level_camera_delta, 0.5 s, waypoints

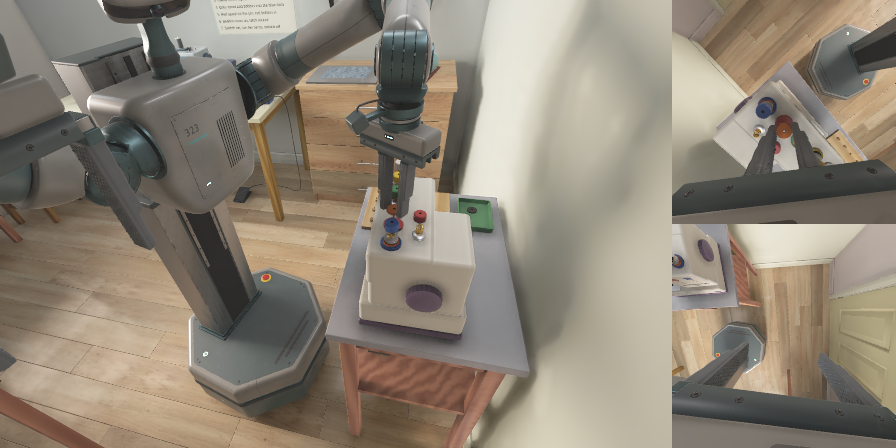R -249 222 187, 0 100 0, -44 0 -90, 128. L 84 394 493, 0 100 0, -69 0 72, 29. Base. Camera 693, -5 66 75, 100 7 0

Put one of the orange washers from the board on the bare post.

R500500500 L500527500500500500494 B500500500
